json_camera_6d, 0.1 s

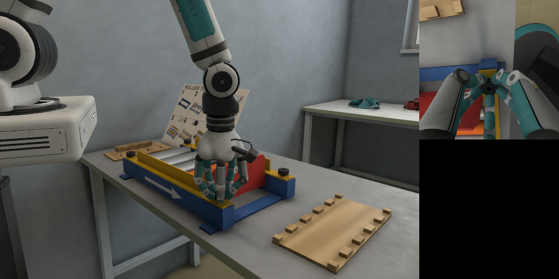R 24 119 685, 1 95 30, -95 -9 31, 23, tips 0 -19 146, 18 -6 147, 12 16 146, -11 17 147, -19 -5 147. Base. Camera 378, -2 -97 -26
{"arm": {"position": [0.024, 0.119, 0.685], "rotation": [-0.321, 0.285, -0.903, -0.947, -0.088, 0.308], "gripper": 0.023, "thumb": [0.000, -0.019, 0.146], "index": [0.018, -0.006, 0.147], "middle": [0.012, 0.016, 0.146], "ring": [-0.011, 0.017, 0.147], "little": [-0.019, -0.005, 0.147]}, "base": [0.000, 0.000, 0.000]}

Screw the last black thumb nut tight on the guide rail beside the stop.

{"arm": {"position": [0.024, 0.120, 0.685], "rotation": [-0.626, 0.259, -0.735, -0.779, -0.227, 0.584], "gripper": 0.009, "thumb": [0.000, -0.011, 0.141], "index": [0.004, 0.001, 0.139], "middle": [0.005, 0.005, 0.139], "ring": [-0.005, 0.002, 0.138], "little": [-0.003, -0.001, 0.139]}, "base": [0.000, 0.000, 0.000]}
